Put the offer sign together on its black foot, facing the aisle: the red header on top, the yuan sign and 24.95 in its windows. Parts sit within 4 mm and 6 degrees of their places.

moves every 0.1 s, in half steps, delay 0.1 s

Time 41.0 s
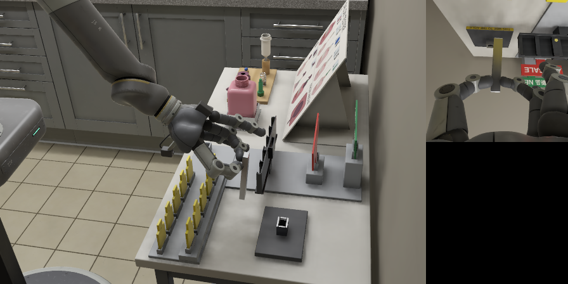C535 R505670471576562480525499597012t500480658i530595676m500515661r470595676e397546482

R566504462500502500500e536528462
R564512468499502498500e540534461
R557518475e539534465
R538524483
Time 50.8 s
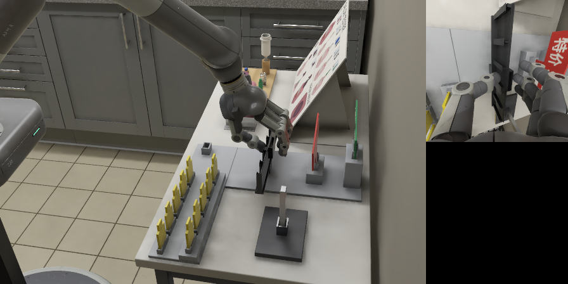C535 R518690516534594499591467475026t500495672i530554678m500545678r470554678e422563492

hold
Rt500511492m500490500
hold
Rm500491500
Rt500505497m500491500
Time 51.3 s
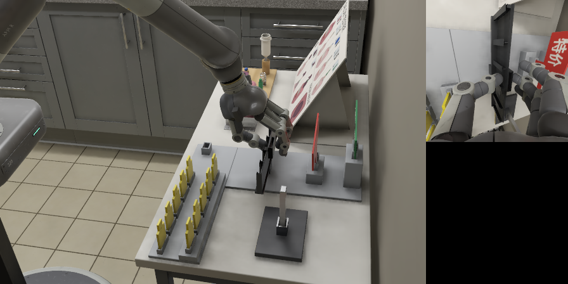C535 R518690516534594499591466475013t500502667i530554678m500538678r470554678e422563492

Rt500504498m500491500
Rt500505500m500492500
Rt500505501
Rt500505501
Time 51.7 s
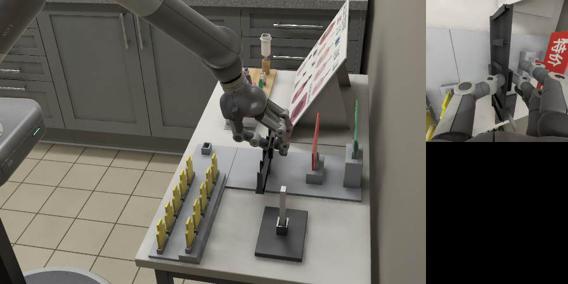C535 R519690516534594499591466475008t500505666i530554678m500536679r470554678e422563492

Rt500503501
Rt500501500m500491499
hold
hold
R500474500
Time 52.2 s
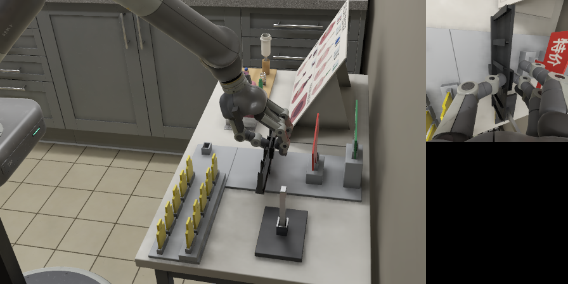C535 R518689516535594499591466475008t500507668i530554678m500538680r470554678e421563492

R500444496
R500420485
R500412470
R500418450
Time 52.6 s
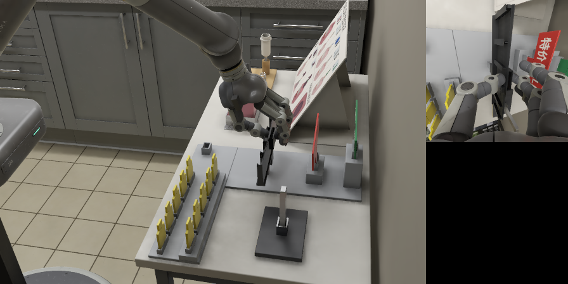C535 R518679515535594499591466475008t500505668i530554678m500537680r470554678e417559490

R499428433
R499440422
R501448417
R503456411
